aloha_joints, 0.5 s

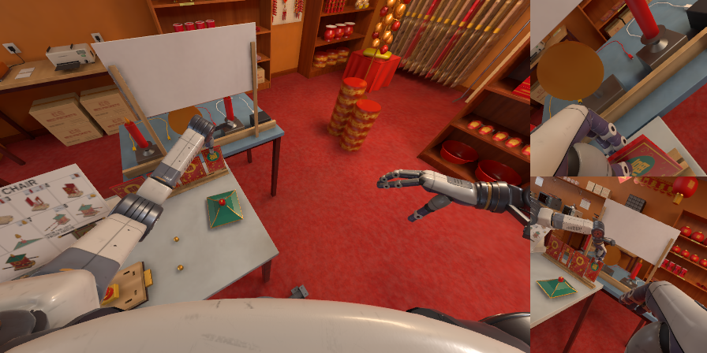R joints -30 54 42 117 117 -72 -42, 370 -351 1118, 10 47 -88, 64 64 42, 96, tips 15 -12 123, 21 106 124, 4 106 125, -13 107 122, -28 104 102. L joints 48 19 -35 68 10 -77 50, 721 247 970, 0 0 -100, -89 -45 -1, 2, tips 15 -38 125, 24 -55 126, 7 -55 126, -10 -41 58, -22 -41 53. Torso joints 820. Base. Head 0 51. Camera 127 0 1525, 63 0 -78, 0 -100 0
[0.840, 0.332, -0.617, 1.179, 0.177, -1.347, 0.873, 0.02, 0.015, -0.038, 0.125, 0.024, -0.055, 0.126, 0.007, -0.055, 0.126, -0.010, -0.041, 0.058, -0.022, -0.041, 0.053, -0.522, 0.938, 0.730, 2.047, 2.039, -1.250, -0.733, 1.00, 0.015, -0.012, 0.123, 0.021, 0.106, 0.124, 0.004, 0.106, 0.125, -0.013, 0.107, 0.122, -0.028, 0.104, 0.102, 0.820, 0.000, 0.000, 0.000, 0.001, 0.895]

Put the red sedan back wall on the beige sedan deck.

[0.750, 0.523, -0.595, 1.612, 0.530, -1.382, 0.482, 0.00, 0.016, -0.047, 0.122, 0.023, -0.050, 0.125, 0.006, -0.052, 0.124, -0.010, -0.042, 0.058, -0.021, -0.040, 0.053, -0.522, 0.938, 0.730, 2.047, 2.039, -1.250, -0.733, 1.00, 0.015, -0.012, 0.123, 0.021, 0.106, 0.124, 0.004, 0.106, 0.125, -0.013, 0.107, 0.122, -0.028, 0.104, 0.102, 0.820, 0.000, 0.000, 0.000, 0.002, 0.895]
